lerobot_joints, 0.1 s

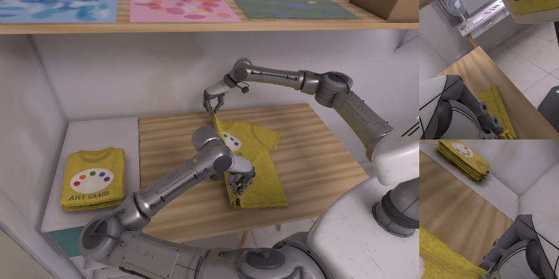R joints 82 44 -73 73 106 -53 -29, 780 -104 877, 4 0 -100, 37 93 2, 0, tips 16 38 135, 23 55 136, 5 53 136, -11 51 132. L joints 52 45 -41 140 98 -79 -14, 381 41 879, -7 0 -100, 37 93 -2, 0, tips 17 -40 134, 27 -52 135, 9 -52 136, -11 -51 132. Torso joints 601. Base. Camera 54 412 1557, 59 -42 -69, -52 -85 7
{"right_j1.pos": 81.7, "right_j2.pos": 43.5, "right_j3.pos": -72.7, "right_j4.pos": 73.5, "right_j5.pos": 106.1, "right_j6.pos": -52.9, "right_j7.pos": -28.6, "right_grip.pos": 0, "right_thumb_x.pos": 16.4, "right_thumb_y.pos": 37.7, "right_thumb_z.pos": 134.5, "right_index_x.pos": 23.0, "right_index_y.pos": 55.0, "right_index_z.pos": 135.5, "right_middle_x.pos": 4.6, "right_middle_y.pos": 52.8, "right_middle_z.pos": 135.9, "right_ring_x.pos": -11.0, "right_ring_y.pos": 51.2, "right_ring_z.pos": 131.7, "left_j1.pos": 51.6, "left_j2.pos": 44.8, "left_j3.pos": -41.2, "left_j4.pos": 139.6, "left_j5.pos": 97.6, "left_j6.pos": -79.5, "left_j7.pos": -13.8, "left_grip.pos": 0, "left_thumb_x.pos": 16.9, "left_thumb_y.pos": -40.3, "left_thumb_z.pos": 133.8, "left_index_x.pos": 26.8, "left_index_y.pos": -52.0, "left_index_z.pos": 135.0, "left_middle_x.pos": 8.5, "left_middle_y.pos": -52.2, "left_middle_z.pos": 135.8, "left_ring_x.pos": -11.0, "left_ring_y.pos": -51.5, "left_ring_z.pos": 131.6, "t1.pos": 600.7, "forward.pos": 0.0, "left.pos": 0.0, "turn_left.pos": 0.0}

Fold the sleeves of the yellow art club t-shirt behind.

{"right_j1.pos": 81.2, "right_j2.pos": 40.8, "right_j3.pos": -73.0, "right_j4.pos": 71.1, "right_j5.pos": 105.1, "right_j6.pos": -52.0, "right_j7.pos": -28.8, "right_grip.pos": 0, "right_thumb_x.pos": 20.1, "right_thumb_y.pos": 71.3, "right_thumb_z.pos": 119.6, "right_index_x.pos": 20.9, "right_index_y.pos": 36.9, "right_index_z.pos": 127.0, "right_middle_x.pos": 5.5, "right_middle_y.pos": 41.4, "right_middle_z.pos": 129.6, "right_ring_x.pos": -11.0, "right_ring_y.pos": 51.6, "right_ring_z.pos": 131.7, "left_j1.pos": 49.3, "left_j2.pos": 46.7, "left_j3.pos": -41.0, "left_j4.pos": 139.0, "left_j5.pos": 97.7, "left_j6.pos": -79.4, "left_j7.pos": -17.3, "left_grip.pos": 0, "left_thumb_x.pos": 20.9, "left_thumb_y.pos": -70.3, "left_thumb_z.pos": 119.9, "left_index_x.pos": 19.6, "left_index_y.pos": -35.1, "left_index_z.pos": 127.1, "left_middle_x.pos": 5.8, "left_middle_y.pos": -42.4, "left_middle_z.pos": 130.3, "left_ring_x.pos": -11.0, "left_ring_y.pos": -51.7, "left_ring_z.pos": 131.6, "t1.pos": 600.7, "forward.pos": 0.0, "left.pos": 0.0, "turn_left.pos": 0.0}
